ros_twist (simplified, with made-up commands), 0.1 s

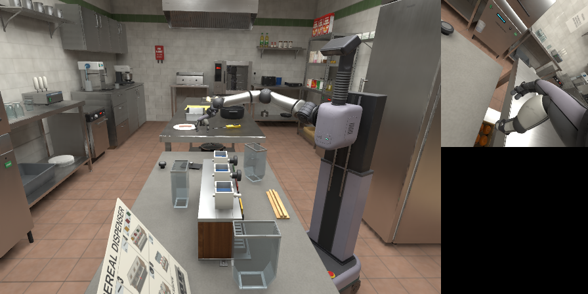R 506 -595 150, 1 0 -100, 67 -74 1, 55, tips 13 5 105, 20 73 106, 5 73 105, -8 34 56. Base. Camera 1149 759 563, -47 -82 -33, -87 49 2

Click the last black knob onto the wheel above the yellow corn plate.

twist: {linear: {x: 0.000, y: 0.000, z: 0.000}, angular: {x: 0.01, y: 0.02, z: 0.00}}
gripper: {position: 0.055}
thumb: {thumb_x: 0.000, thumb_y: 0.000, thumb_z: 0.000}
index: {index_x: 0.000, index_y: 0.000, index_z: 0.000}
middle: {middle_x: 0.000, middle_y: 0.000, middle_z: 0.000}
ring: {ring_x: 0.000, ring_y: 0.000, ring_z: 0.000}
cmd_vel: {linear: {x: 0.269, y: -0.070}, angular: {z: 0.42}}
